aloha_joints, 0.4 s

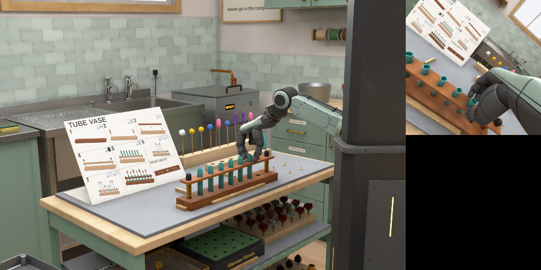R joints -50 -14 123 -4 -68 5, 342 316 127, 6 4 -100, 71 70 7, 26, tips 19 34 149, 31 79 150, 8 79 150, -13 48 77. Torso joints 812. Base. Camera -1382 484 592, 98 0 -22, 0 -100 -1
[-0.867, -0.249, 2.153, -0.072, -1.193, 0.088, 0.23, 0.019, 0.034, 0.149, 0.031, 0.079, 0.150, 0.008, 0.079, 0.150, -0.013, 0.048, 0.077, 0.812, 0.000, 0.000, 0.000]

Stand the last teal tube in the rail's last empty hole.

[-0.840, -0.205, 2.250, -0.050, -1.333, 0.053, 0.23, 0.019, 0.034, 0.149, 0.031, 0.079, 0.150, 0.008, 0.080, 0.150, -0.013, 0.049, 0.080, 0.812, 0.000, 0.000, 0.000]
